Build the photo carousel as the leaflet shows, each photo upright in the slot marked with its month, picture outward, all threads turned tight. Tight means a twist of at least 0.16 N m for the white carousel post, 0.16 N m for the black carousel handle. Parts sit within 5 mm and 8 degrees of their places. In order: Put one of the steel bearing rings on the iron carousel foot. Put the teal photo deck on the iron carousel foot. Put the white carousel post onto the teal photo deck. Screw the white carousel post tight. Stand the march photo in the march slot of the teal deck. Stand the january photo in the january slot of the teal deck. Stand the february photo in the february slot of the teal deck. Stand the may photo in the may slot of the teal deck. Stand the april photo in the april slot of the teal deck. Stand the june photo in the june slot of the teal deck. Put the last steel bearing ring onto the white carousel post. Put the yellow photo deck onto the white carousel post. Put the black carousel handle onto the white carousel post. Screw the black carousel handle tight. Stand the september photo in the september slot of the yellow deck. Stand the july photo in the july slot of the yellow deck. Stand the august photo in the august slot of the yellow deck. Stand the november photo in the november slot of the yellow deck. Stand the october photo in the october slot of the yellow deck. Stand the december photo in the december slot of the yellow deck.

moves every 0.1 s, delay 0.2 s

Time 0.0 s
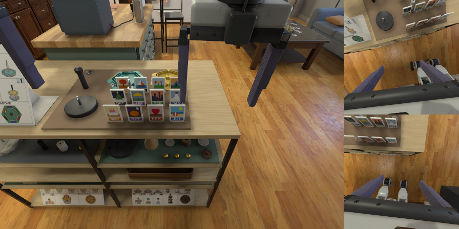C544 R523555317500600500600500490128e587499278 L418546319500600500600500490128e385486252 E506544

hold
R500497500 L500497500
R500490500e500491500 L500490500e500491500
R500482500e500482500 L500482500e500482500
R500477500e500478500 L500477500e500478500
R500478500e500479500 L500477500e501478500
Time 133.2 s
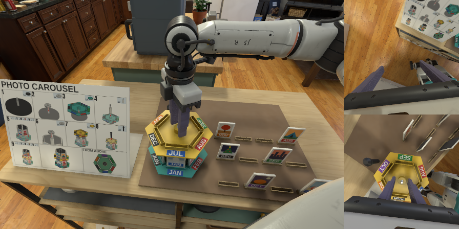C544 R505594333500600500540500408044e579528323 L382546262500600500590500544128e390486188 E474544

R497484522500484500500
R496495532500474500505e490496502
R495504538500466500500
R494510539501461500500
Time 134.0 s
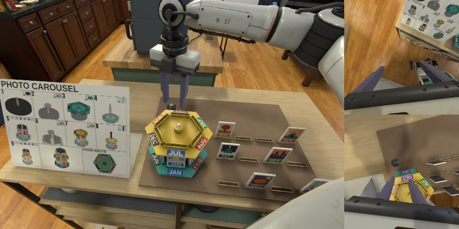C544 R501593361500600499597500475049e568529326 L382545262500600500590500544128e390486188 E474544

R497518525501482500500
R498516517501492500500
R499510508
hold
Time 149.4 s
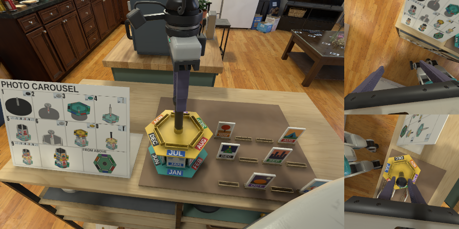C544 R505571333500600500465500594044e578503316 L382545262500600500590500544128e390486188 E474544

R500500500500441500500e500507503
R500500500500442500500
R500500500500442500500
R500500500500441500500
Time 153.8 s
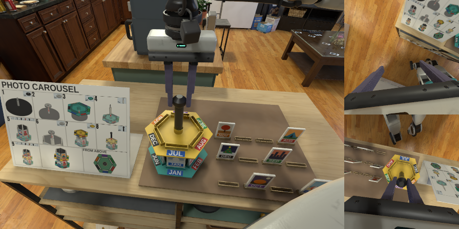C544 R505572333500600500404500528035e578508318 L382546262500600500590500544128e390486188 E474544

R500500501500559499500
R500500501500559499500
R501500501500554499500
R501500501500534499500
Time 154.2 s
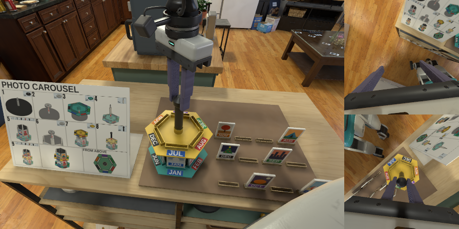C544 R505572333500600500462500592035e578504316 L382546262500600500590500544128e390486188 E474544

hold
hold
hold
R501500501500500500510
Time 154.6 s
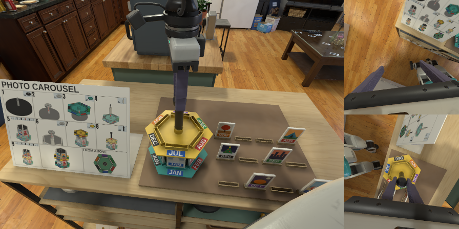C544 R505572333500600500491500600035e578503316 L382546262500600500590500544128e390486188 E474544

R501500501500500500509
hold
hold
R500500500
hold
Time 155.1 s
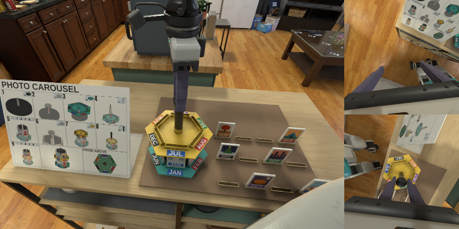C544 R505572333500600500491500600044e578503316 L382546262500600500590500544128e390486188 E474544

R500500499500486500500e499498499
R500500500500463500500
R500500500500447500500
R500500500500442500500
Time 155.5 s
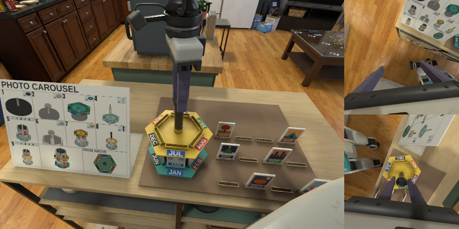C544 R505571333500600500455500589044e578503316 L382546262500600500590500544128e390486188 E474544

R500500500500441500500
R500500500500441500500e500507503
R500500500500442500500
R500500500500442500500
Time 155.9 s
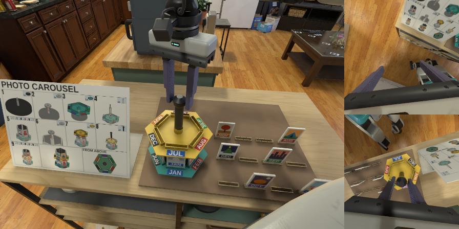C544 R505571333500600500405500531044e578507318 L382546262500600500590500544128e390486188 E474544

R500501500500442500500
R500501500500442500500e501506502
R500500500500441501500
R500499500500441501500
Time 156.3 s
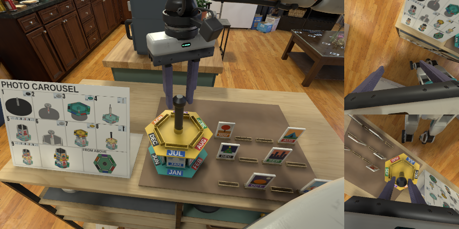C544 R505572333500600500423500436044e578511319 L382546262500600500590500544128e390486188 E474544

R500500500500442500500
R500500501500442499500e498505502
R499500500500441500500
R500500500499441500500
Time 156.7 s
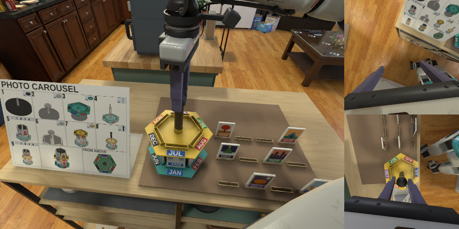C544 R505571333500600500491500400044e578514320 L382545262500600500590500544128e390486188 E474544

R501500500499442500500e499505502
R500500500500442500500
R500500500500442500500
R500501500500442500500
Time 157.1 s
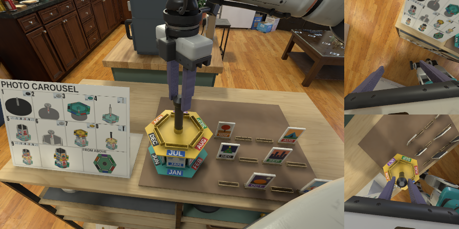C544 R505571333500600500580500440044e578517321 L382545262500600500590500544128e390486188 E474544

R499500500500441500500e499503501
R500500500500441500500
R500500500500455500482
R500500500500479500500
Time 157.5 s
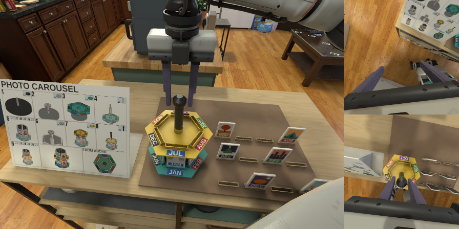C544 R505571333500600500599500514044e577519322 L382545262500600500590500544128e390486188 E474544

R500500500
hold
hold
hold
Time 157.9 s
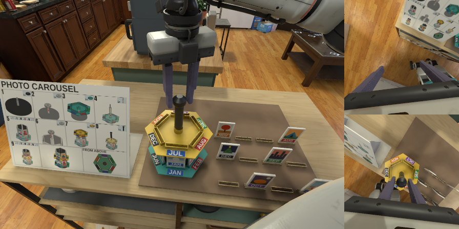C544 R505571333500600500595500532035e577520322 L382545262500600500590500544128e390486188 E474544

R500500500500514500500
R500500500500538500500
R500500500500553500500e501493498
R500500500500557500500
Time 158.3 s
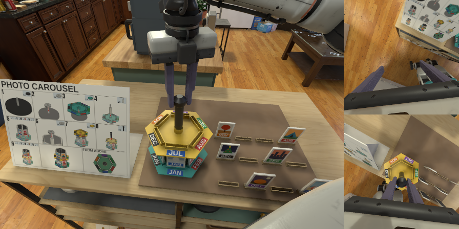C544 R505571333500600500600500495035e577519322 L382545262500600500590500544128e390486188 E474544

R500500500500558500500
R500500500500559500500
R499500500500559500500e500492498
R499500500500559500500
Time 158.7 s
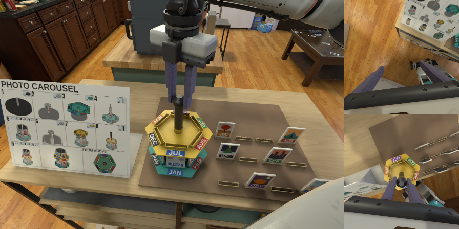C544 R505571333500600500567500426035e578517321 L382545262500600500590500544128e390486188 E474544

R499500500500558500500
R499500500500558500500e500492497
R499500501500559500500
R499500501500559500500
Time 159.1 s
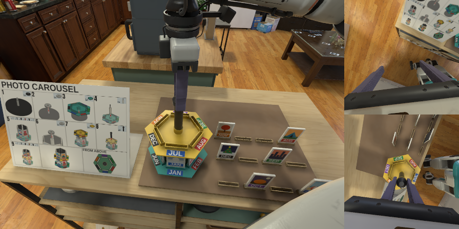C544 R505571333500600500473500404035e578513320 L382545262500600500590500544128e390486188 E474544

R499500501500558500500
R499500501500558500500e499491497
R499500501500559500500
R499500502500559500500
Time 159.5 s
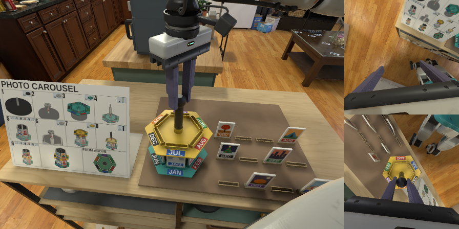C544 R505571333500600500413500451035e578510319 L382545262500600500590500544128e390486188 E474544

R500500502500559500500
R500500502500559500500e499491497
R500500502500558499500
R500500502500558499500
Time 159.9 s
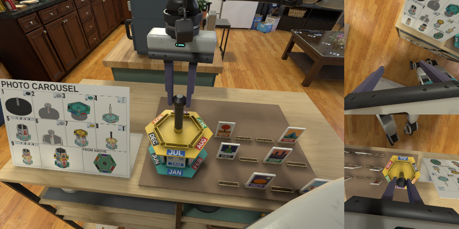C544 R505572333500600499408500539035e578507318 L382545262500600500590500544128e390486188 E474544

R500500501500559499500e500489495
R501500501500559499500
R501500501500545499500
R501500501500521499500
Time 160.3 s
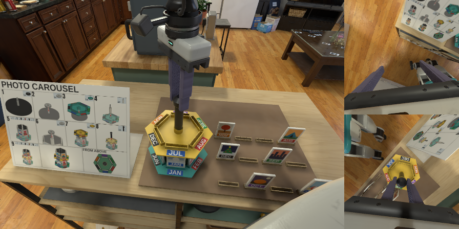C544 R505572333500600500481500598035e578503316 L382546262500600500590500544128e390486188 E474544

hold
hold
R501500501500500500510
R501500501500500500509
hold
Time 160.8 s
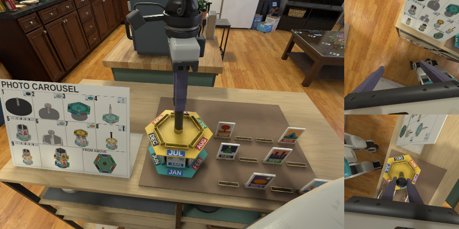C544 R505572333500600500491500600035e578502316 L382546262500600500590500544128e390486188 E474544

hold
hold
hold
R500500499500496500500
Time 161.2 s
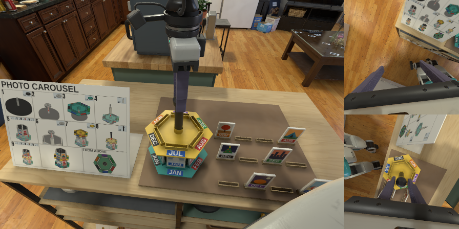C544 R505572333500600500491500600044e578502315 L382546262500600500590500544128e390486188 E474544

R500500500500475500500
R500500500500453500500
R500500500500443500500
R500500500500441500500e500506503
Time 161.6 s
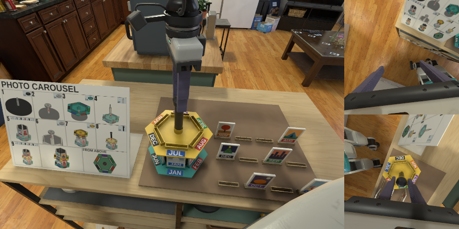C544 R505572333500600500465500594044e578505317 L382546262500600500590500544128e390486188 E474544

R500500500500442500500
R499500500500442500500
R500501500500441500500
R500500500500441500500
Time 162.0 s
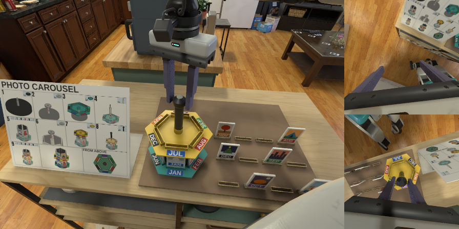C544 R505572333500600500405500532044e578508318 L382546262500600500590500544128e390486188 E474544

R500500500500442501500e502505501
R500500500500442500500
R500500500500442500500
R500500500500442500500
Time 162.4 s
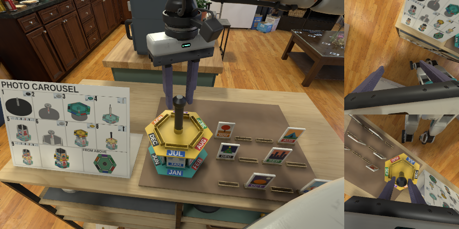C544 R505572333500600500416500445044e578511319 L382546262500600500590500544128e390486188 E474544

R500500500500442500500
R500500500500441500500e500506502
R500500500499441500500
R500500500499442500500
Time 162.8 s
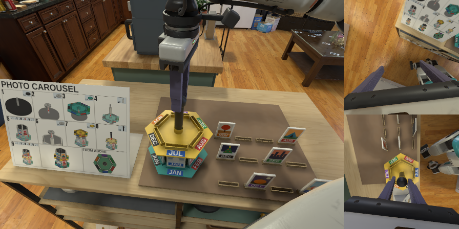C544 R505572333500600500491500400044e578515320 L382545262500600500590500544128e390486188 E474544

R500501500500442500500e500504501
R500500500500442500500
R500500500500441500500
R500500500500441500500
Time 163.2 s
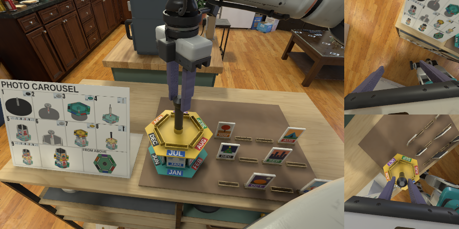C544 R505572333500600500579500439044e578517321 L382545262500600500590500544128e390486188 E474544

R500500500500442500500e499503501
R500500500500446500482
R500500500500466500500
hold
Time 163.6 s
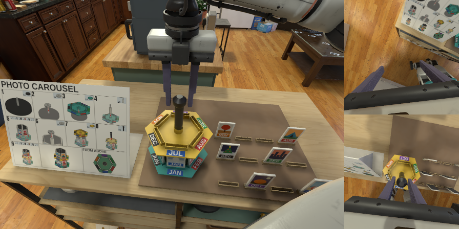C544 R505572333500600500599500513044e578519322 L382545262500600500590500544128e390486188 E474544

hold
hold
hold
R500500500500504500500
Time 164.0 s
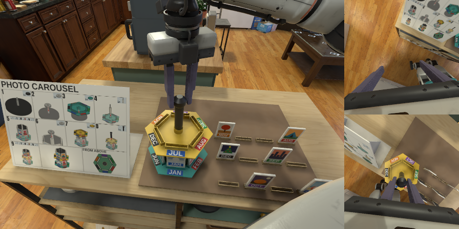C544 R505572333500600500595500532035e577520322 L382545262500600500590500544128e390486188 E474544

R500500500500525500500
R500500500500547500500
R500500500500556500500e501493498
R500500500500558500500
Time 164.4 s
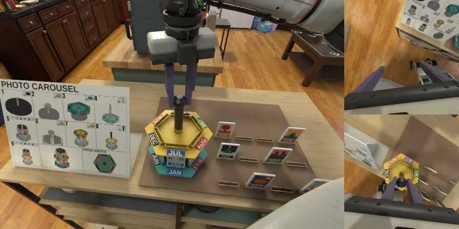C544 R505572333500600500600500506035e577519322 L382545262500600500590500544128e390486188 E474544

R500500500500559500500
R499500500500559500500
R499500500500559500500e501493498
R499500500500558500500
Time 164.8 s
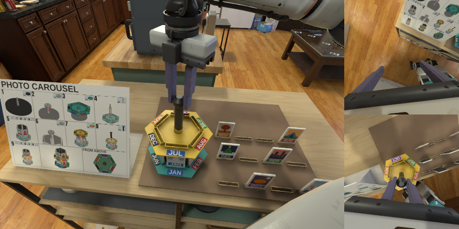C544 R505572333500600500558500419035e578517321 L382545262500600500590500544128e390486188 E474544

R499500500500558500500
R499500500500559500500e500492497
R499500501500559500500
R499500501500558500500
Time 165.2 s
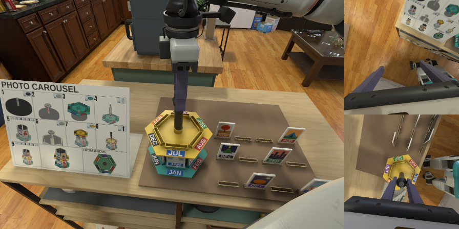C544 R505572333500600500484500401035e578514320 L382546262500600500590500544128e390486188 E474544

R499500501500558500500
R499500501500559500500e499490497
R499500501500559500500
R499500502500559500500
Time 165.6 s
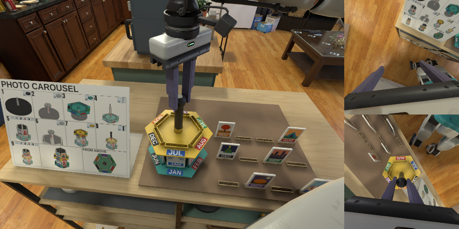C544 R505572333500600499408500462035e578510319 L382545262500600500590500544128e390486188 E474544

R500500502500559499500
R500500502500558499500e499490496
R500500502501558499500
R500500502501559499500
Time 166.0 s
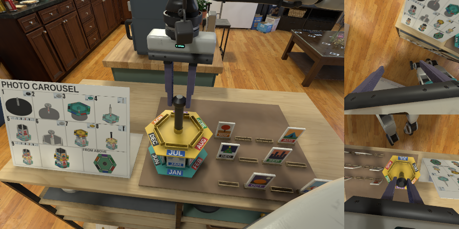C544 R505572333500600499412500548035e578507318 L382545262500600500590500544128e390486188 E474544

R501500502500559499500
R501500501500555500500
R501500501500535500500e499491496
hold
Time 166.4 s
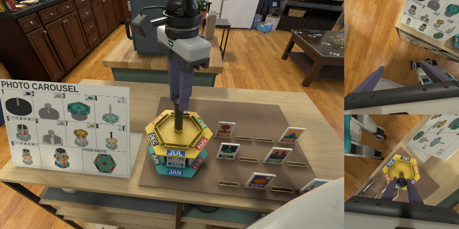C544 R505572333500600500480500598036e578504316 L382545262500600500590500544128e390486188 E474544

hold
hold
R499500501500501500515
hold
hold
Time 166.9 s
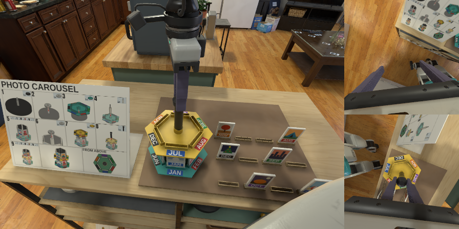C544 R505572333500600500490500599035e578502316 L382545262500600500590500544128e390486188 E474544

hold
R500498499
R501488499
R502477500
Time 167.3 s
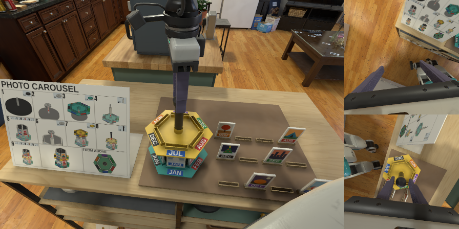C544 R505571333500600500491500600050e578502315 L382545262500600500590500544128e390486188 E474544

R510478499
R520486498500501500495
R535501496
R546514495500502499488
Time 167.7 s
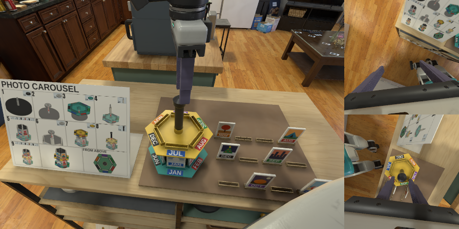C544 R509563333500600500491500600050e582500313 L382546262500600500590500544128e390486188 E474544

R549522495500503500500
R548525496500504500481
R548527496500504499500
R547528495500504499494
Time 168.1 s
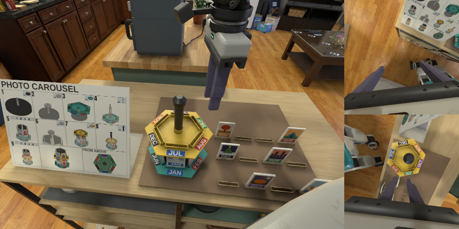C544 R530572331499600500496500600031e602511307 L382545262500600500590500544128e390486188 E474544

R546528495499504499500
R546529495499505499497
R546530495500505499500
R545529496500504499500
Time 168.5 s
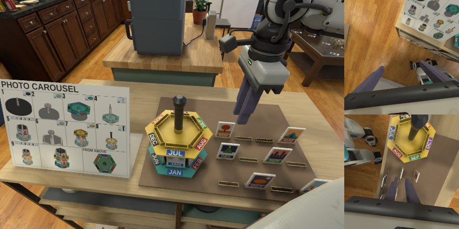C544 R551584328500600500503500600022e618527295 L382545262500600500590500544128e390486188 E474544

R545529496500504499500
R545529495500504499500
R544527496500503499500
R540525496500502500500
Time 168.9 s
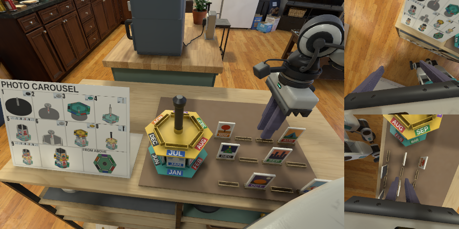C544 R571598326500600500509500600022e628543279 L382545262500600500590500544128e390486188 E474544

R533521497e507511471
R524515498
R513508499
hold
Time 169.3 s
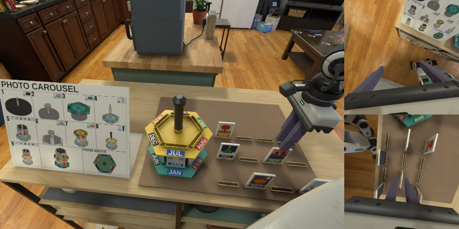C544 R587607325499600500511501599022e631549266 L382545262500600500590500544128e390486188 E474544

R500500500500501499500
hold
hold
R500510501
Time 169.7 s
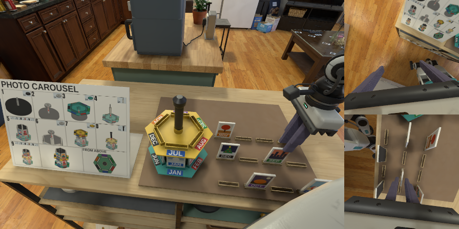C544 R587608325500600500512500599022e631550265 L382545262500600500590500544128e390486188 E474544

R500519501
R500520501
R500516500501500500478
R500509500
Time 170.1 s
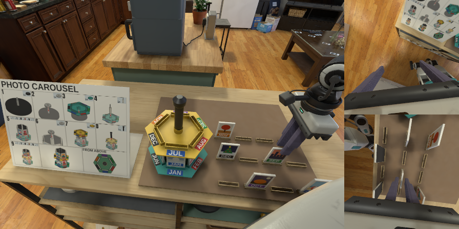C544 R587614325500600499511500599022e631549265 L382545262500600500590500544128e390486188 E474544

hold
hold
hold
hold
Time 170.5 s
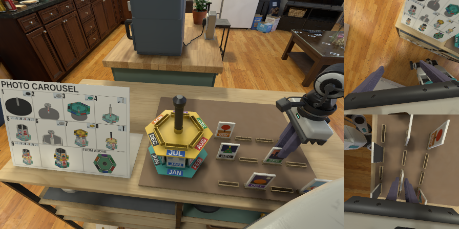C544 R587616325500600500511500599006e632549264 L382545262500600500590500544128e390486188 E474544

R500499500
R500494500
R499488500e499503501
R497479500500499500500e498501505
R492471501500496500500e498497510
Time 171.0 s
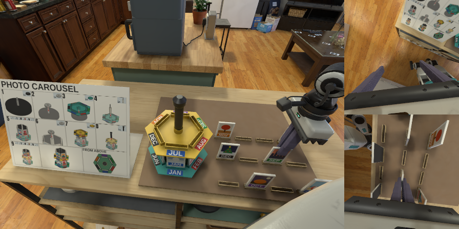C544 R587614325500600500511500599005e631549265 L382545262500600500590500544128e390486188 E474544

R478464504499486500500e496489524
R465461508499475500500e492481537
R461466509500464499500
R461472508500457500500
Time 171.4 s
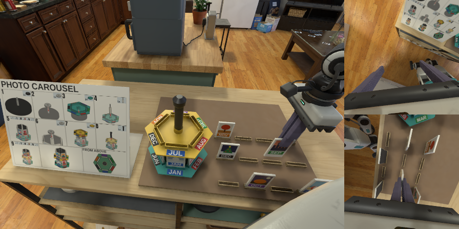C544 R578598327500600500490500600005e629545274 L382545262500600500590500544128e390486188 E474544

R460476508500455501500
R460477509500455501500
R460479508500454500500
R459480508500454501500e474471530
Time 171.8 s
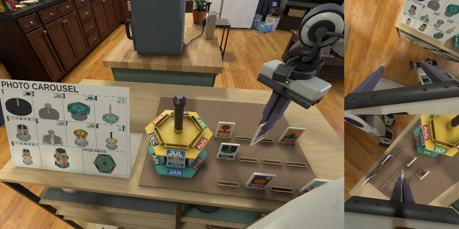C544 R562588330500600500436500577005e622533291 L382545262500600500590500544128e390486188 E474544

R459480509500455501500
R459480509500455501500
R456482509500455501500
R454483510501459501500
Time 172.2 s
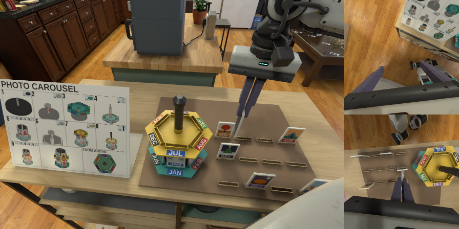C544 R542578335500600500400500508005e609521304 L382545262500600500590500544128e390486188 E474544

R456487509501471500500
R461494508500483500500
R474504505500492501500
R488511503e492499504
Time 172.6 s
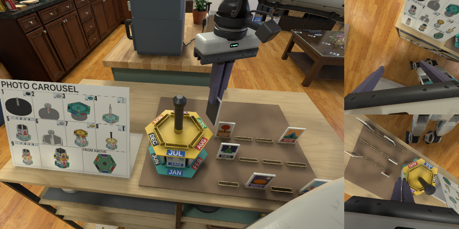C544 R523572338501600500407501462005e592513314 L382546262500600500590500544128e390486188 E474544

R497509501
hold
hold
hold
